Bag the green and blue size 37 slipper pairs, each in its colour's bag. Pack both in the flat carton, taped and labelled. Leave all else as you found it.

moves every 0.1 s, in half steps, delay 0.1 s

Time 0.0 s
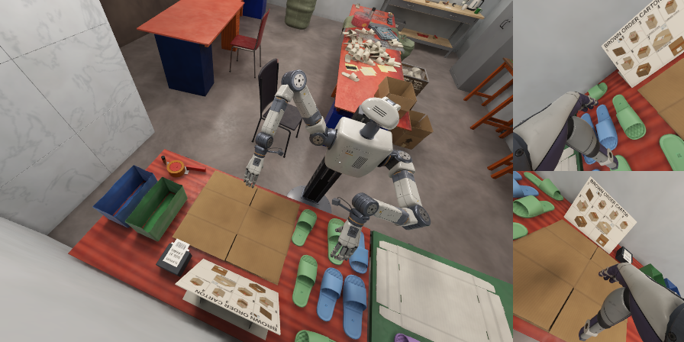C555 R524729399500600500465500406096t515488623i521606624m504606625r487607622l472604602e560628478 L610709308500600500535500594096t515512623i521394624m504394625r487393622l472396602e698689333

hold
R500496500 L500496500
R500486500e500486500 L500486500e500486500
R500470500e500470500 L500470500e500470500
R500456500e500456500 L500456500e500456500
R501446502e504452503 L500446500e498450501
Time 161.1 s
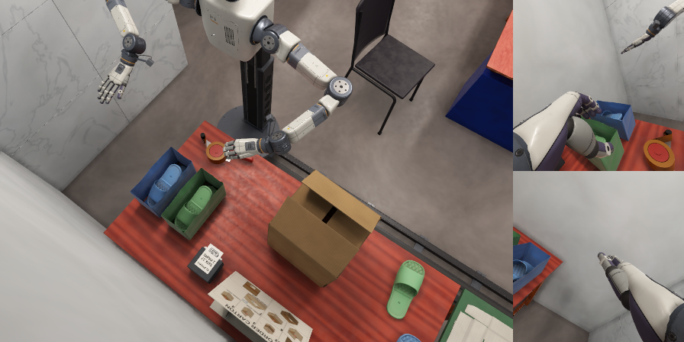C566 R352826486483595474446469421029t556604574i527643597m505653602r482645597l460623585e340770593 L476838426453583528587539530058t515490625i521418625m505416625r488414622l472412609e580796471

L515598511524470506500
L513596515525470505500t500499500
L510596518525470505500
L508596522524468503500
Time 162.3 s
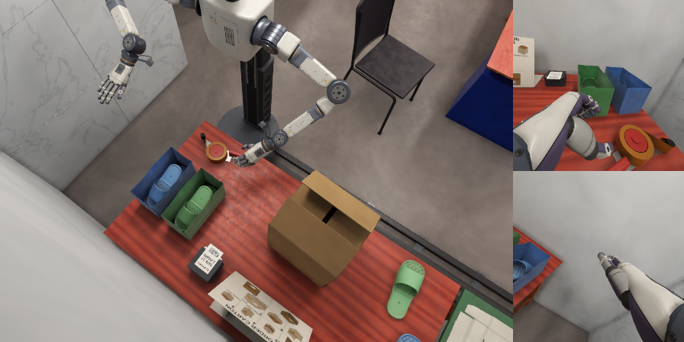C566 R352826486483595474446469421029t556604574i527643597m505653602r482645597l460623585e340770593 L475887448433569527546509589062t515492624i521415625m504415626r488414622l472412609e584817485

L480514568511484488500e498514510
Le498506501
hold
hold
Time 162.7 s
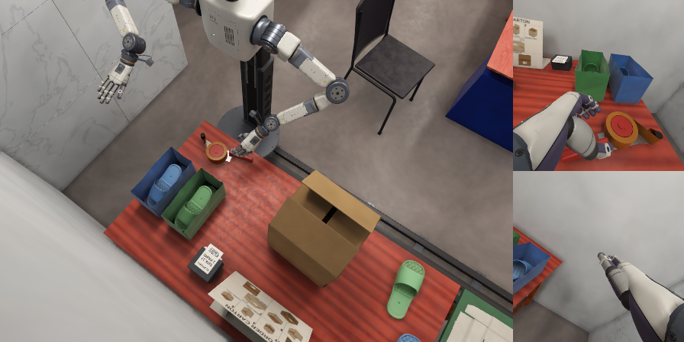C566 R351826486483595474446469421029t556604574i527643597m505653602r482645597l460623585e340771593 L472890459435572526537500593062t515492624i521415625m505415626r488414622l472412609e584819486

hold
hold
L493546504499498498500
L485592507
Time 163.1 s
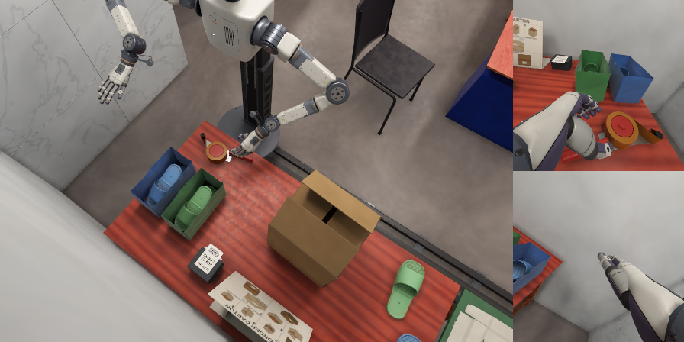C566 R352826486483595474446469421029t556604574i527643597m505653602r482645597l460623585e340771593 L472890459435572526537500593062t515492624i521415625m505415626r488414622l472412609e583821487

L482620510500496500500
L485614507
L491594508
L495564504
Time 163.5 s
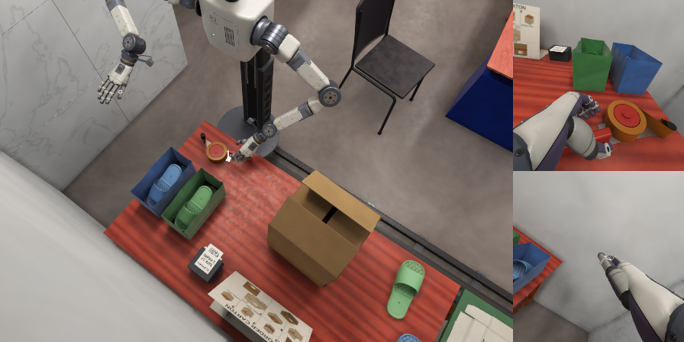C566 R352826486483595474446469421029t556604574i527643597m505653602r482645597l460623585e340771593 L469912460435572524535500593062t515492624i521415625m504415626r488414622l472412609e575839496

L498534501
hold
hold
Lt500495500i500505500m499505500r500505500l500506500
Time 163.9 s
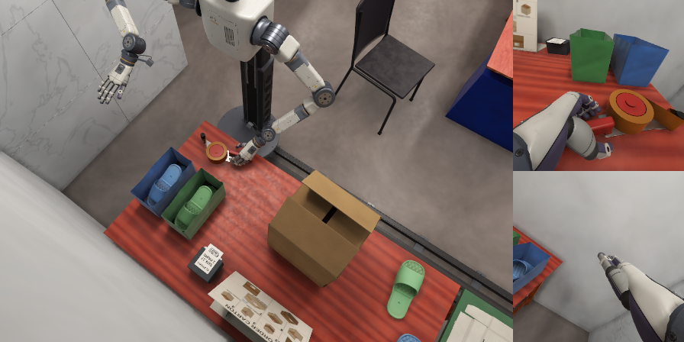C566 R352826486483595474446469421029t556604574i527643597m505653602r482645597l460623585e340771593 L468918460435572524535501594062t515492624i521415625m505415626r488414622l472412609e573842498

hold
Lt500495500i500505500m500505500l500506500
Lt500496500i500505500m500505500r500505500l500505500
Lt500496500i500505500m500505500r500505500l500506500
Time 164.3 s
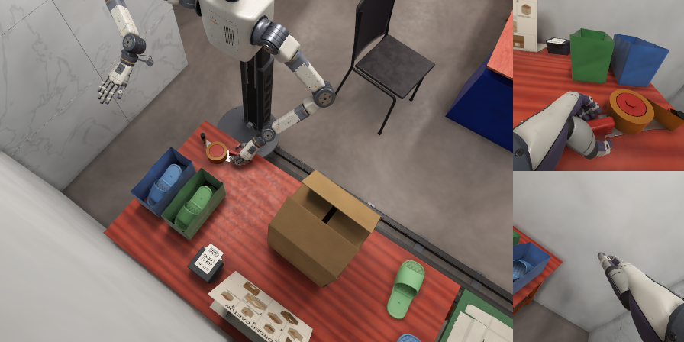C566 R352826486483595474446469421029t556604574i527643597m505653602r482645597l460623585e340771593 L468918460435572524535500594051t515486624i521421625m504421626r488420622l472419609e573842498

Lt500496500i500505500m500505500r500505500l500506500
Lt500496500i500505500m500506500r500506500l500506500
Lt500496500i500505500m500506500r500506500l500506500
Lt500496500i500505500m500506500r500506500l500505500
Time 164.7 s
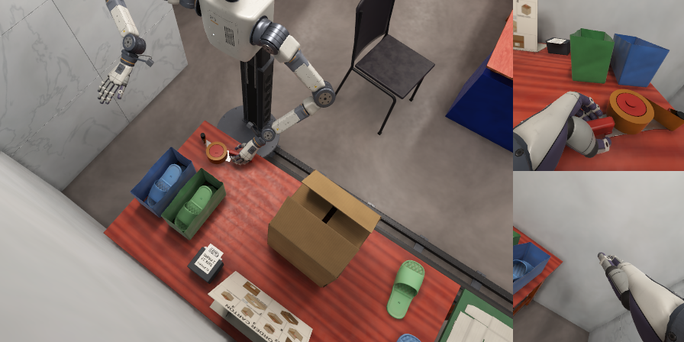C566 R352826486483595474446469421029t556604574i527643597m505653602r482645597l460623585e340771593 L468918460435572524535500594039t515482624i521427625m504428626r488427622l472427609e573842498

Lt500496500i500505500m500506500r500506500l500505500
Lt499496500i500505500m500506500r500506500l500505500
Lt499495500i500505500m500506500r500506500l500505500
Lt500495500i500505500m500506500r500506500l500505500
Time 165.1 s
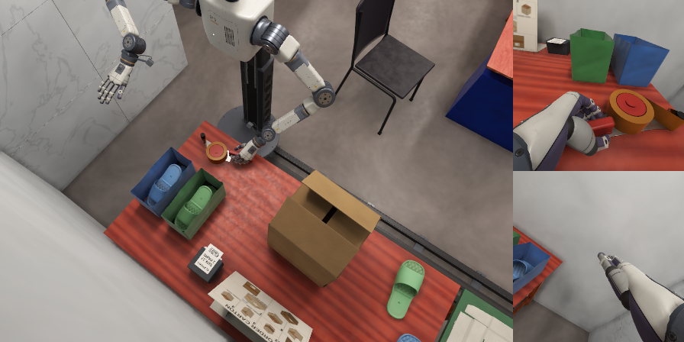C566 R352826486483595474446469421029t556604574i527643597m505653602r482645597l460623585e340771593 L468918460435572524535500594028t515477624i521433625m504435626r488434622l472433609e573842498

Lt500495500i500505500m500501500r500506500l500505500
Lt500495500i500505500r500506499l500505500
Lt500495500i500506500r500506499l500505500
Lt500499500i500506500r500501499l500505500
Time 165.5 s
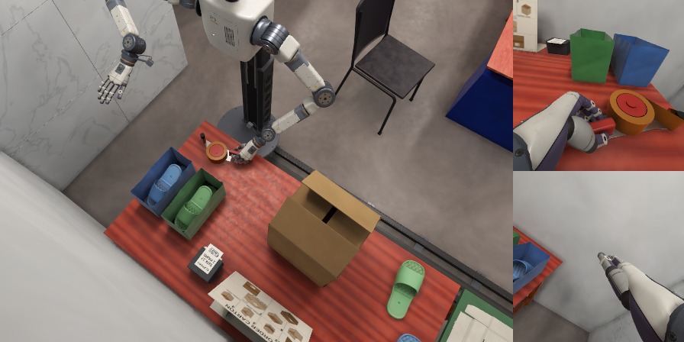C566 R352826486483595474446469421029t556604574i527643597m505653602r482645597l460623585e340771593 L468918460435572524535501594021t515473625i521439626m504436626r488440622l472439609e573842498

Lt500492498i500503499m500503499r500502499l500502500
Lt502478493i500509496m500507497r500503499
Lt503466486i499515493m501510496r500503499
L502498499t504464485i499518493r500504499l501502499
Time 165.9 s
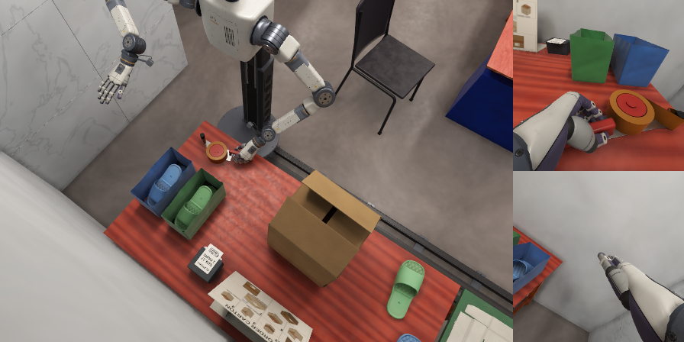C566 R352826486483595474446469421029t556604574i527643597m505653602r482645597l460623585e340771593 L468918461435572524535501594017t515471624i521440625m504440624r487440622l472441609e573842498

L500486497i499518493m501508497r501505498l501503499
L500470497m500508497
L499448498i499520492
L500432500t502466485l500501500
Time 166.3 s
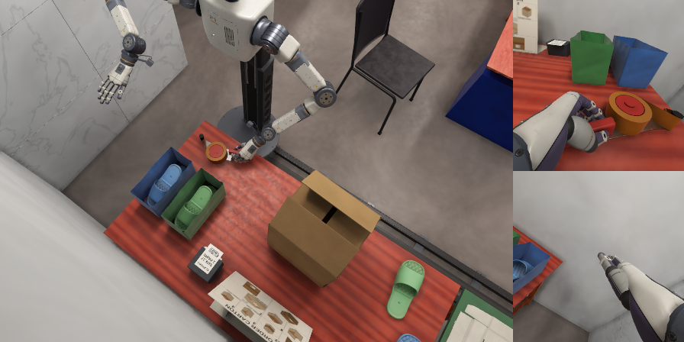C566 R352826486483595474446469421029t556604574i527643597m505653602r482645597l460623585e340771593 L468914460435572524535500594016t518470624i522438626m504440625r488442621l473443608e575839496

L498416501500500500500e527442464
L498416501t500467486i497522491r500502499
L500438500
hold
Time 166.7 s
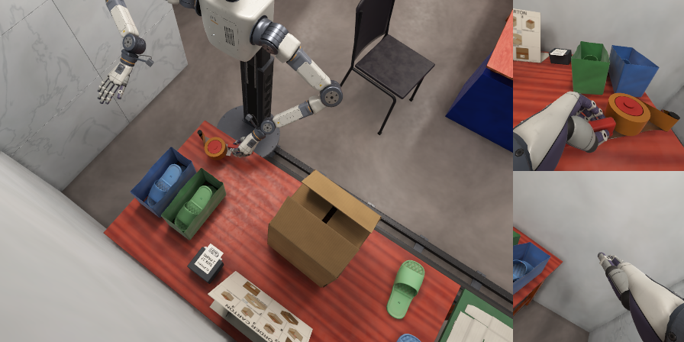C566 R352826486483595474446469421029t556604574i527643597m505653602r482645597l460623585e340770593 L468899460436573524535500594016t517470624i522438626m504440625r488442621l473443609e580828490

hold
hold
hold
L484456485493508501500
L467416471483518499500t499467485i499523490r500501500
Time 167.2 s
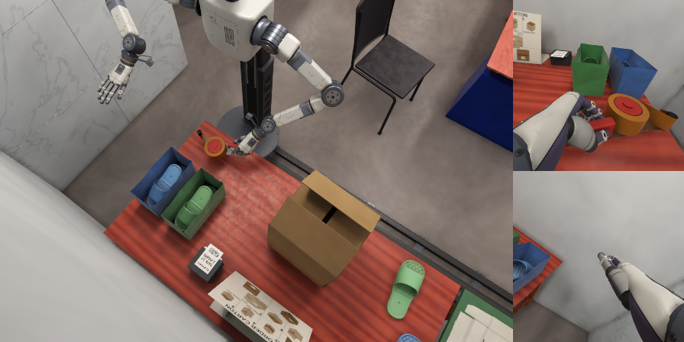C566 R352826486483595474446469421029t556604574i527643597m505653602r482645597l460623585e340770593 L469898460436573524535500594016t517469624i521438626m504440625r488442621l473443609e580827488

L456388464478524496500
L457392472476526494500
L455388476476528494500
L455390481476528494500
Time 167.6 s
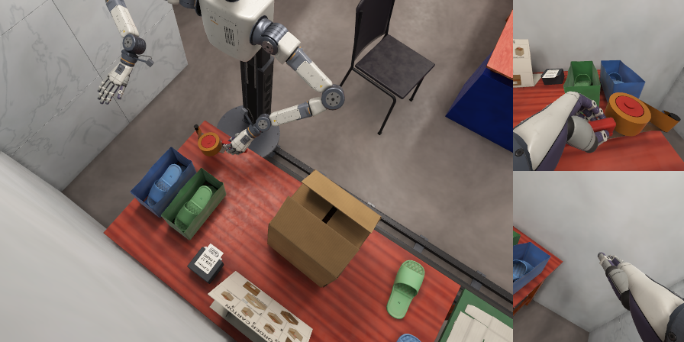C566 R351826486483595474446469421029t556604574i527643597m505653602r482645597l460623585e340770593 L460876454445580522552513584016t517471624i525439626m504440625r488441621l472443609e577813473

L453388483476526494500
L450388485476526494500
L448388487476528494500i495521491r500503499l501501500
L448390489476528494500
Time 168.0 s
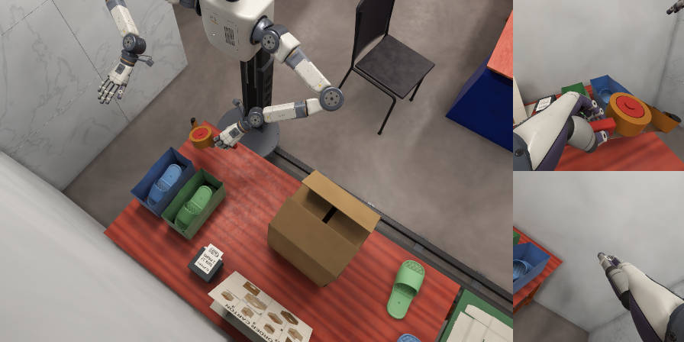C566 R352826486483595474446469421029t556604574i527643597m505653602r482645597l460623585e340770593 L452858451452586518566521572016t516471624i525440626m504440625r488441621l472442609e572806464

L448388492475528495500
L448390498475528495500
L448392501475528495500
L446392502473528494500e434480454
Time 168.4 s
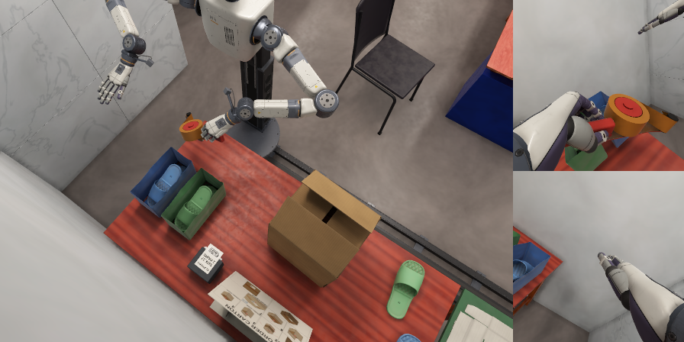C566 R352826486483595474446469421029t556604574i527643597m505653602r482645597l460623585e340770593 L442837449460591512580528554016t516470624i520439626m504440625r487441621l473443609e562803456

L443392505475528493500e424476452
L444392509475530493500e418472455
L445394513476530494500e416466459
L445394516473528494500
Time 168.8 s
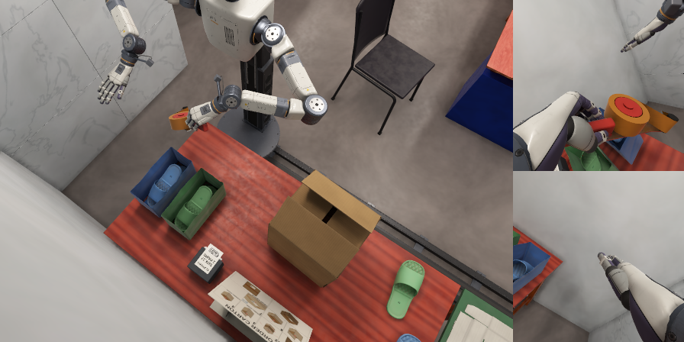C566 R351826486483595474446469421029t556604574i527643597m505653602r482645597l460623585e340770593 L431816450468595502590530531016t516470624i520439626m504440625r487441621l473443609e547798447

L443396520473528494500t500467486r501502500l502501499
L442396524473528494500
L441400527475528493500
L443402529475528493500l501500500
